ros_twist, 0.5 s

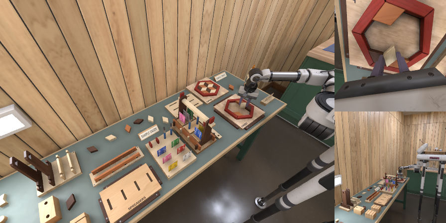R 604 -143 50, 0 0 -100, 87 49 0, 33. Base. Camera 243 703 809, 58 -38 -72, -58 -82 -4

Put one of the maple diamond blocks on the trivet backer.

twist: {linear: {x: 0.000, y: 0.001, z: 0.000}, angular: {x: 0.00, y: 0.00, z: 0.01}}
gripper: {position: 0.048}
cmd_vel: {linear: {x: 0.000, y: 0.000}, angular: {z: 0.000}}
